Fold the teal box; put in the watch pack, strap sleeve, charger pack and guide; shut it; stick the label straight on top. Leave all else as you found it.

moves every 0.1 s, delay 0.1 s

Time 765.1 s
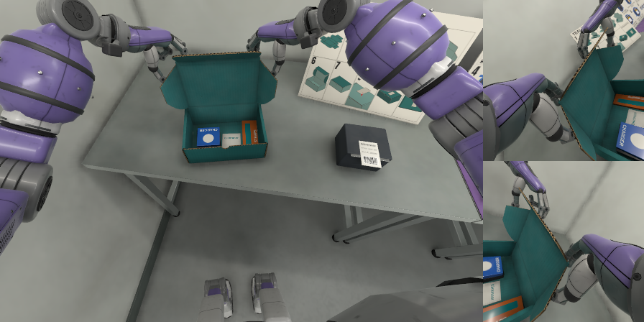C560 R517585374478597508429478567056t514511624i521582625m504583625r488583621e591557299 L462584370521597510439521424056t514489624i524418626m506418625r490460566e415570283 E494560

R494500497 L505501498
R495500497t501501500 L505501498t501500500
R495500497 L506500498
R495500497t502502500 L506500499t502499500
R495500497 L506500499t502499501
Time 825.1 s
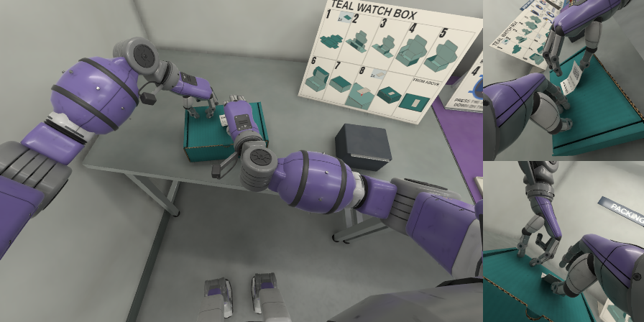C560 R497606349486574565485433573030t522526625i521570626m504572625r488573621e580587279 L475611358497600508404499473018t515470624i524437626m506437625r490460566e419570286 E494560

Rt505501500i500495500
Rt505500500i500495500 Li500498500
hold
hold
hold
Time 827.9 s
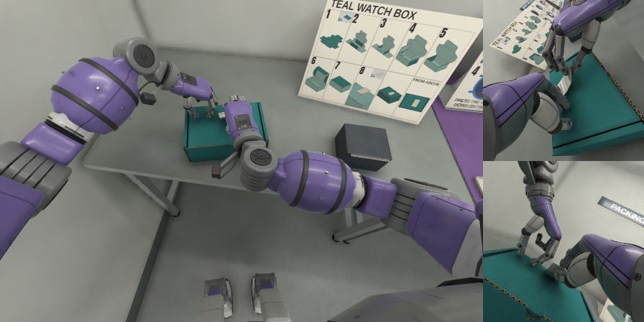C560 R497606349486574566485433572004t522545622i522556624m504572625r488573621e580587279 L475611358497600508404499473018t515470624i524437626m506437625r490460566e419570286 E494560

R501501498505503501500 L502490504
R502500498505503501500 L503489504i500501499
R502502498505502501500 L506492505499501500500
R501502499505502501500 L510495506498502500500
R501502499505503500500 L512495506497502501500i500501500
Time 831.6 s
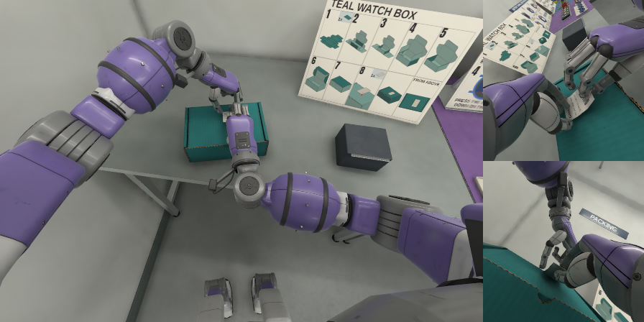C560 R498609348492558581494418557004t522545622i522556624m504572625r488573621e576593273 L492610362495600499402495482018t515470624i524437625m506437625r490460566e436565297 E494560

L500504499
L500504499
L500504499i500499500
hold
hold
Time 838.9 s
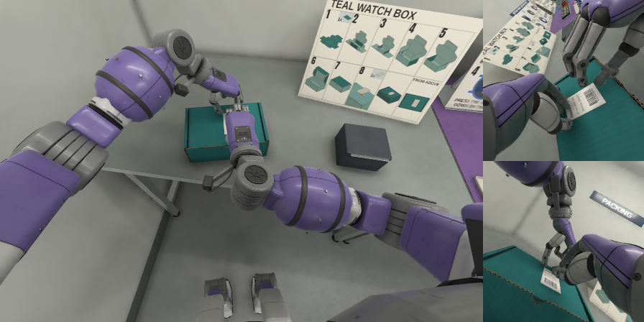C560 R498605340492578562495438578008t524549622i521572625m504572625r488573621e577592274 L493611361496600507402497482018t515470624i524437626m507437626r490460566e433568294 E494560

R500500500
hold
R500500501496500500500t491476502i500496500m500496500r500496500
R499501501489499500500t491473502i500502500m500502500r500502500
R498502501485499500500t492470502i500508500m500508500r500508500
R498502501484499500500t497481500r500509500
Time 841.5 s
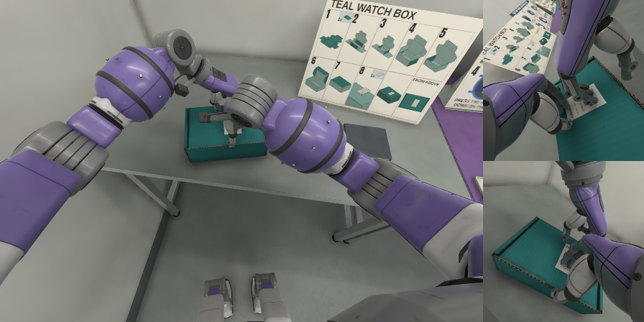C560 R496611338489599492490507599050t515514624i521579625m504579625r488580621e568586287 L493611361496600507402497482018t515470624i524437625m507437626r490460566e433568294 E494560

R500505500
R500505500 L499506500500500502500
Rm500502502 L499506500
R500505499 L499506500500500501500
hold
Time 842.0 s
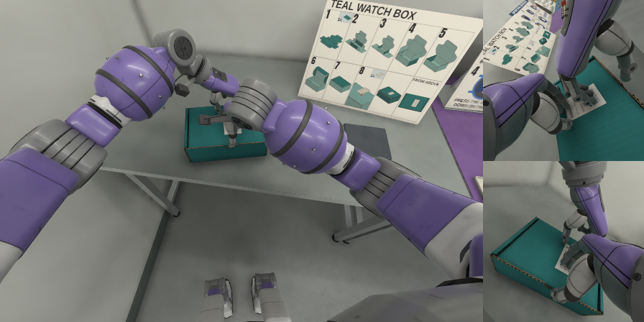C560 R496612339489599494490505599050t515514624i521579625m504578624r488580621e569586287 L493611362496600508402497482018t515470624i524437626m507437626r490460566e433567295 E494560

Rm500503502
Rm500504502
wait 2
R498505499498500496500m500505503 Li501495501
R497505499498500492500
R496505500498500490500
R497505500498499490500
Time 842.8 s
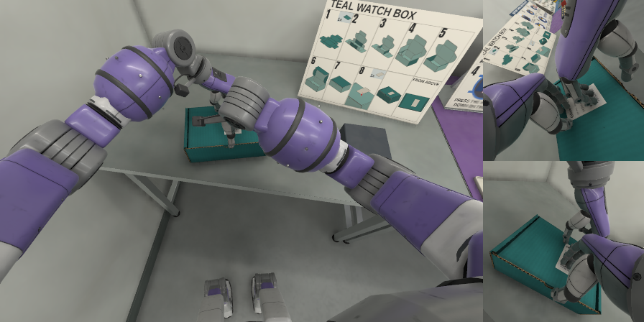C560 R496612339497600494490506599050t515514624i521579625m504578625r488580621e567585289 L493611362495600508402497482018t515470624i524437625m507437626r490460566e433567295 E494560

R498505500498499494500m501506502
hold
hold
hold
hold
R501505500498500504500m500507501
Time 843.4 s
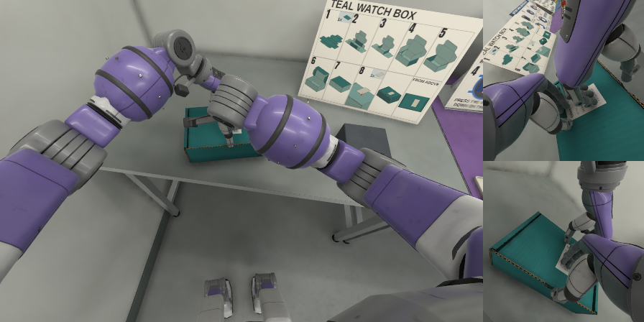C560 R496612339504600493490507599050t515514624i521579625m504578626r488580621e563584291 L493611362495600508402497482018t515470624i524437625m507437626r490460566e432567295 E494560

R502505500497500508500i500500501
R503505500497500509500
R503505500497500509500
R504505500497500510500
R504504500497500511500m500507502 Li500496501
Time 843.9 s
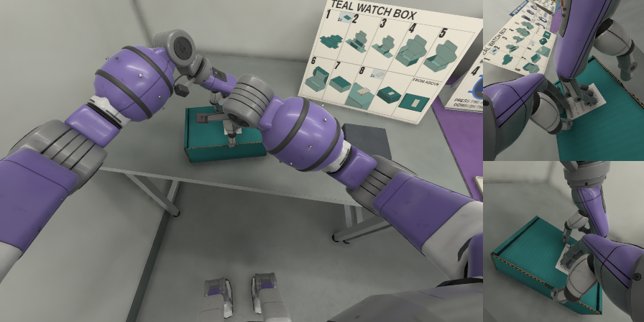C560 R496611339490599492490507599050t515514624i521579626m504579625r488580621e568586288 L493611362496600508402497482018t515470624i524436625m507437626r490460566e433567295 E494560

R504504500497501512500
R504505501497501511500
R502505501498500507500
hold
Ri500500499
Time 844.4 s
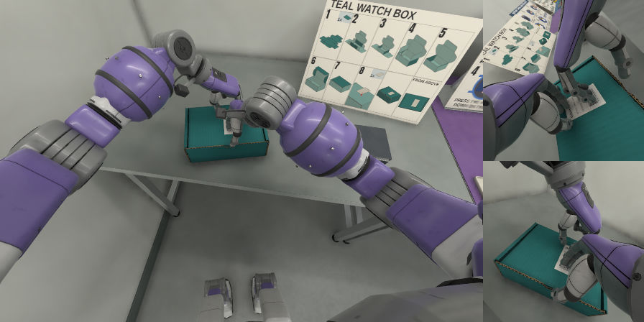C560 R497611339474596491489506599051t515514624i521579626m505580625r488580621e574588283 L493611362495600508402497482018t515470624i523437625m507437626r490460566e432567295 E494560

hold
Rr499501501 Li501496501
Rm499506501
hold
Rm499505501
R501506500 L498504501
L496495501
Rm499504501 L494486501
Rr499502501 L488482499502497499500i500501500
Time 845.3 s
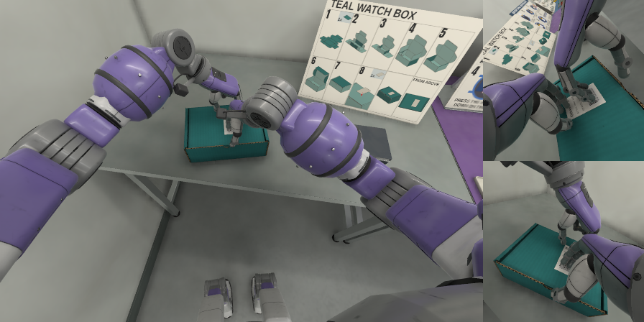C560 R497611339473596491488506599051t515514624i521579625m504581625r488579621e574588283 L492609361495600507402496482019t515470624i524433626m507437626r490460566e431566295 E494560

Rm499503501 L480486494503493497500i500503499
L477488492503492495500
L477488492503492495500i499502499
Rr499503501 L476489493503492495500
Rm499502501 L477489493503492495500
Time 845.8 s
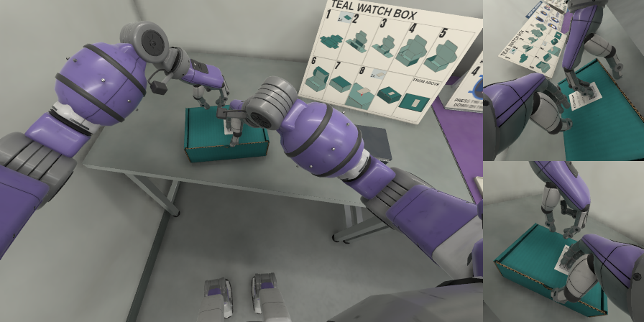C560 R497611339473596491488506599051t515514624i521579625m504581626r487579621e575588283 L481601358500599513405504470018t515470624i524436625m507437626r490460566e417569286 E494560

L477489493503492495500
L477490492503491495500
Rm500502501r499504501 L479493488503489495500
Rm500501501 L481495483503488495500
L482496480504487495500
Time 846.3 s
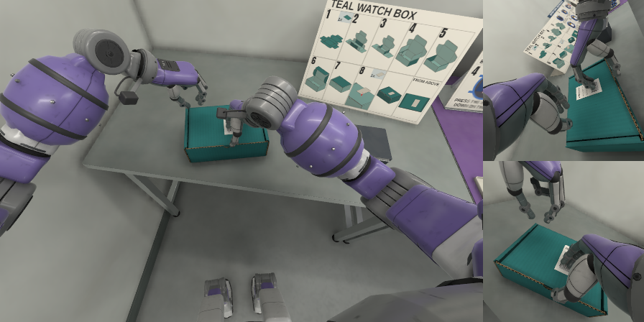C560 R497611339473596491488506599051t515514624i521579625m504580626r487579621e574588283 L469596353507598520413515454018t515470624i523436625m507437626r490460566e405570273 E494560

Rm500501500 L482496479504487494500
L481497478504487494500
Rr499505501 L481497478504487495500
L481497478504487495500
Rm500500501 L482497479504487494500
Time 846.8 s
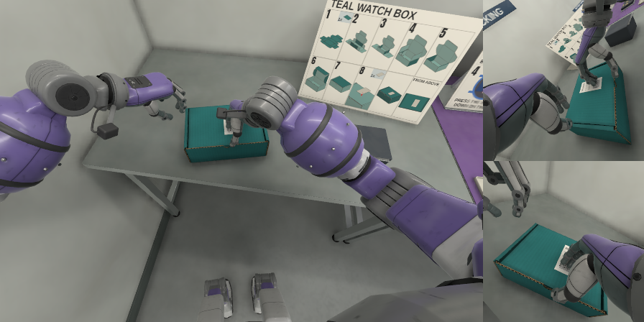C560 R497611339473596491488506599051t515514624i521579625m504581625r488579621e575588283 L460593343510595529427527437018t515470624i523436625m507437626r490460566e395571257 E494560

L482497479504487494500e483489462
Rm500499500r499506502 L483497481504488495500
L490498489502493497500
hold
L500501501500500500500
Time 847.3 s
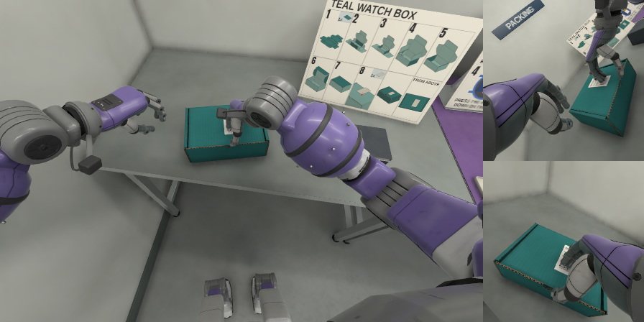C560 R497610339474596491489506599051t515514624i521579625m504580626r488579622e575588283 L452591333512592538445538426018t515470624i523436625m507437626r490460566e387566239 E494560

Rr498506501
hold
R500505499r498507501 L500501501
R500502500
R501498502497500501500
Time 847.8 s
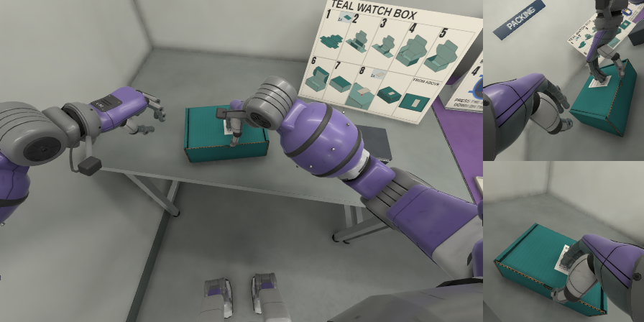C560 R497610339474596491489506599051t515514624i521579625m504580626r488580622e574588283 L452591333512592538444538426018t515470624i523436625m507437626r490460566e387566239 E494560

R500497507
R499498513r499504500
R498500514r501497499
R499501513r501495499
Rr501495499
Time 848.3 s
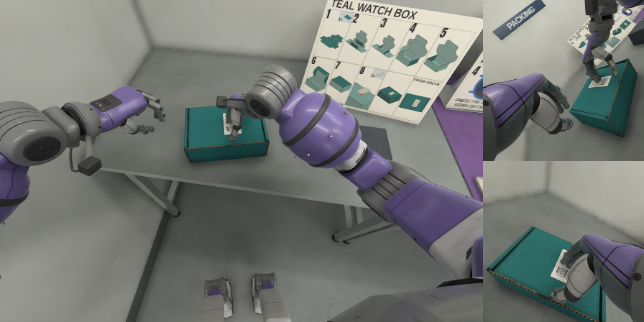C560 R497610343473596488488509599051t515514624i521579625m504580626r487584622e573586285 L452591333512592538444538426018t515470624i523436625m507437626r490460566e387566239 E494560

R500500503
hold
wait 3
R500501499
hold
R500501499
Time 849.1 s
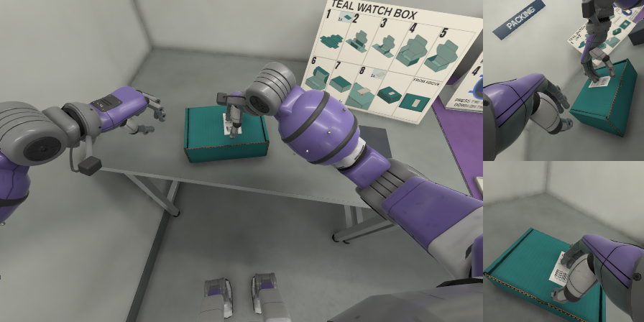C560 R497610344473596488489509599051t515514624i521579625m504580626r487580622e572586286 L452591333512592538444538426018t515470624i523436625m507437626r490460566e387566239 E494560

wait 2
R500501500
R500502500
R499503500501500500500
R499504499
R499505499
R500506499500500500500
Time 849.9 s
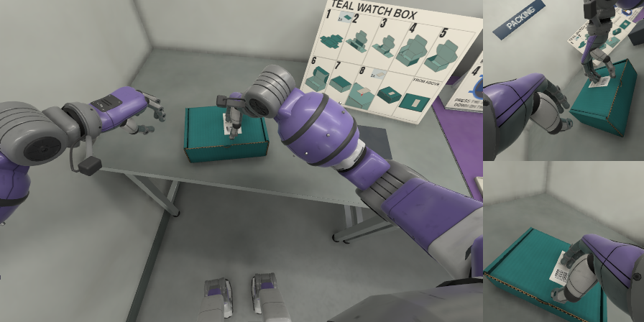C560 R497610345473596490489507599051t515514624i521579625m504580626r487580621e572586285 L452591333512592538444538426018t515470624i523436625m507437626r490460566e387566239 E494560

R500507499500500500500
Rr500501501
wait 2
Rr500502502
hold
R499506499498500500500
Rr500503502
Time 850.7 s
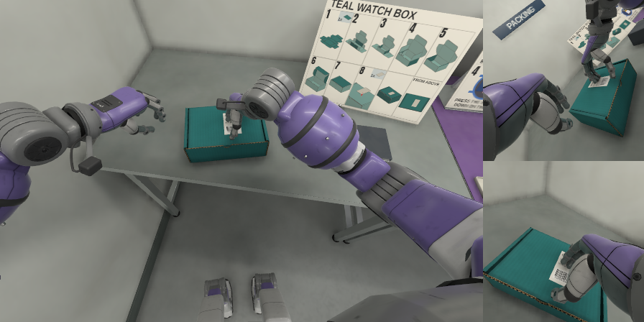C560 R497611345473596492489505599050t515514624i521579625m504579625r488579621e572587285 L452591333512592538444538426018t515470624i523436625m507437626r490460566e387566239 E494560

R499506498
R499506498498500500500
R498507498498500496500r499504501
R497507499498499492500
R497507499498499491500
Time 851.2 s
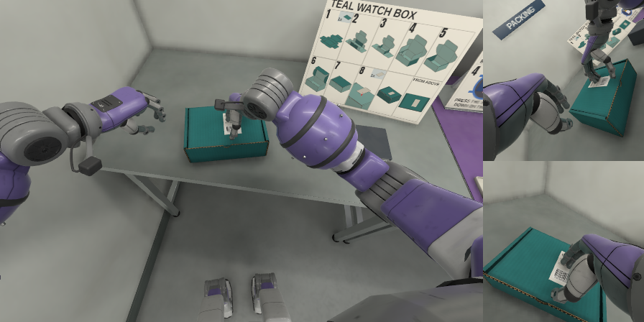C560 R497611345476597493489505599051t515514624i521579625m504580625r488579622e571586286 L452591333512592538444538426018t515470624i523436625m507437626r490460566e387566239 E494560

R497507499498500490500r499504501e490494510
R497506499498500490500
R496506498499499490500
R496506498499499490500
R497505498499500490500r500500499
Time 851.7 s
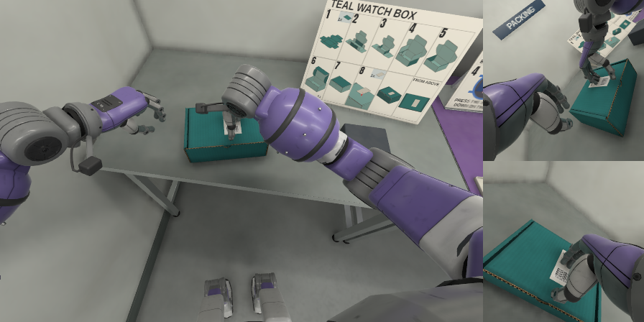C560 R496612345494600493490507599050t515514624i521579625m504579624r487582623e566584291 L452591333512592538444538426018t515470624i523436625m507437626r490460566e387566239 E494560

R498505498r500498499
Ri501500501
Rr500498500
hold
hold
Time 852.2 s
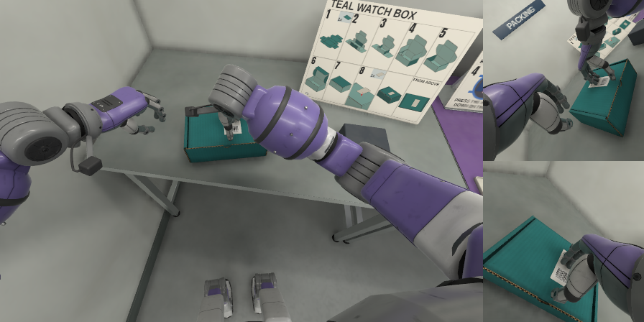C560 R495611345503600493491507599051t515514624i521579625m504579625r487580622e562582293 L452591333512592538444538426018t515470624i523436625m507437626r490460566e387566239 E494560

R499501498498499498500
R499496499498499497500
R498496505
R498497512
R499500515 L500500500
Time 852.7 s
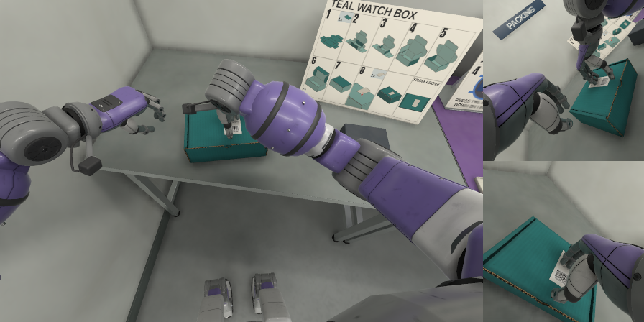C560 R495610346505600492490509599051t515514624i521580626m504580625r487580622e561582294 L452591333512592538444538426018t515470624i523436625m507437626r490460566e387566239 E494560

R500501515
R500500509
R499500503
hold
hold
hold
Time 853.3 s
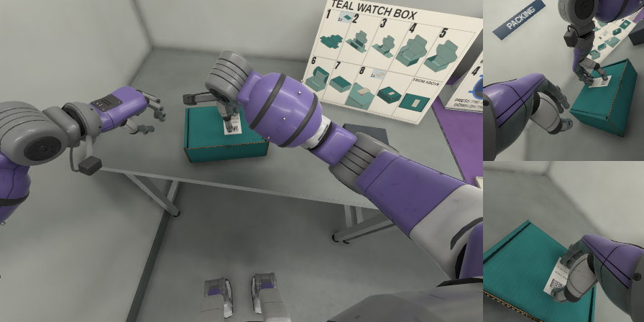C560 R495610351505600492490509599051t515514624i522580626m504580625r487580622e559580296 L452591333512592538444538426018t515470624i523436625m507437626r490460566e387566239 E494560

R500502500
R501503499501501500500
R501504499
R500505500501500501500
R500506500i499500500
R500507499
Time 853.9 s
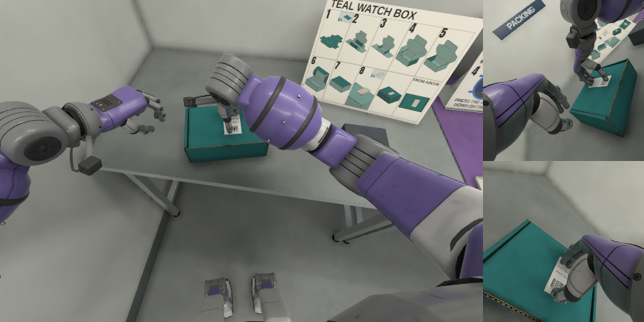C560 R495611351504600493491507599050t515514624i521579626m504580625r487580622e560580296 L452591333512592538444538426018t515470624i523436625m507437626r490460566e387566239 E494560

Ri500501500
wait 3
Ri501502501
hold
hold
R502506499498500504500i501503501
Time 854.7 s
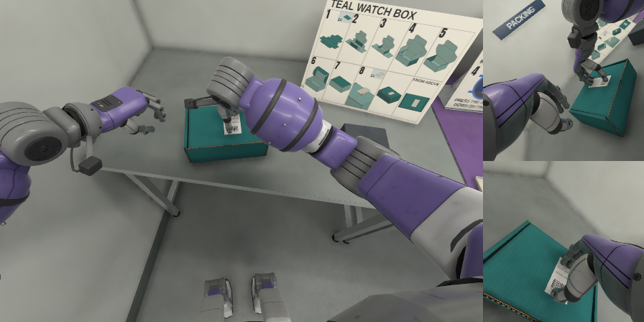C560 R495611351504600495491505599050t515514624i521578625m504580625r487580622e560581295 L452591333512592538444538426018t515470624i523436625m507437626r490460566e387566239 E494560

R503506499497500508500i501503500
R504506500496500509500
R504506500495500509500i501503500
R504505499496500510500i500502500m500500501
R503505499497500510500i499500500
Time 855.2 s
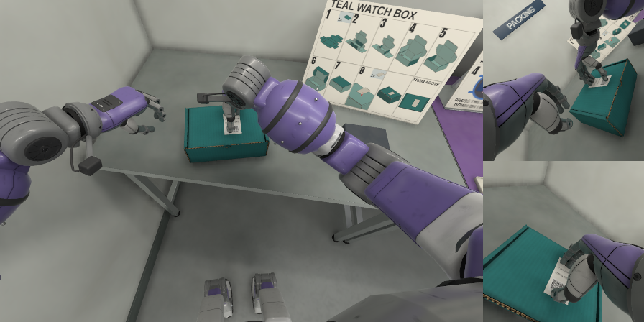C560 R495611351487599492489506599051t515514624i522581626m504579624r487580622e566583292 L452591333512592538444538426018t515470624i523436625m507437626r490460566e387566239 E494560

R503505499497501509500i499499500
R503506499497501508500i500498500r501500500
R502506499497500505500m499501501
Ri500499500m499502501
hold
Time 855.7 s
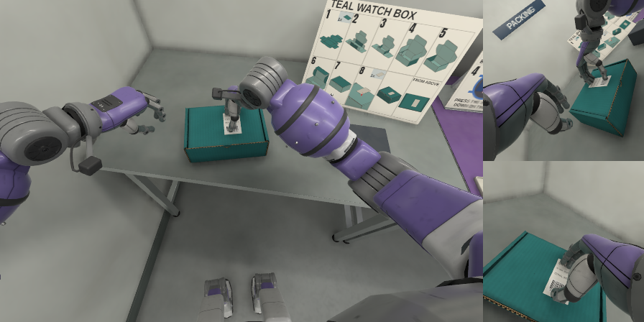C560 R496611352476597491489506599050t515514624i521580626m504578625r488580621e569585289 L452591333512592538444538426018t515470624i523436625m507437626r490460566e387566239 E494560

Rr500501501
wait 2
R501501499m499503502e503498502
R501494499498500501500r499501501
R501489501m499502501
R501486501r500499500
R500491500m501499499
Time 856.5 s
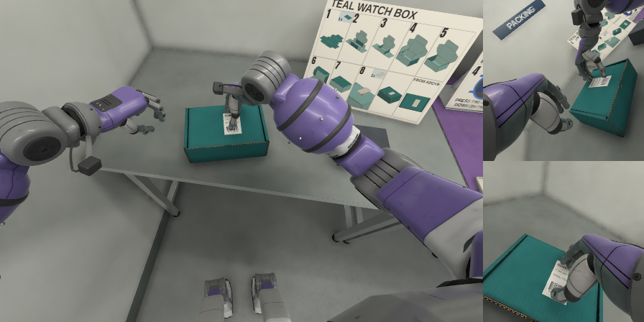C560 R496607351475596490489508599052t515514624i521579626m503581627r487581622e570583290 L452591333512592538444538426018t515470624i523436625m507437626r490460566e387566239 E494560

Rm501498499
hold
hold
R513493493506500499500t500495501i500506500m500506500r500506500 L499499499t500506500i500494500m500494499
R525485486513499497500t500489501i500511500m500511500r500511500 L498498498t500512500i500489500m500488499
R531483482515499497500t500484501i500516500m500516500r500516500 L499496497t500516500i500484501m500483500
